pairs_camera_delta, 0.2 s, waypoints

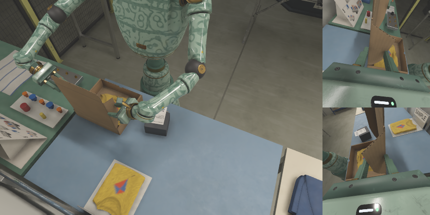R -495 -108 1073, 79 58 19, -44 76 -48, 45. L -216 11 986, -76 -3 65, 45 -75 48, 44. Base. Camera 1060, -3 -56 -83

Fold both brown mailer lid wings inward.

R: position x=+16 y=+7 z=-5 rotation rx=-0.1 ry=+0.0 rz=-0.1 grip=-1 | L: position x=-7 y=-3 z=+3 rotation rx=+0.0 ry=-0.1 rz=-0.1 grip=-1 | base forward=+0 left=+0 turn_left=+0.0
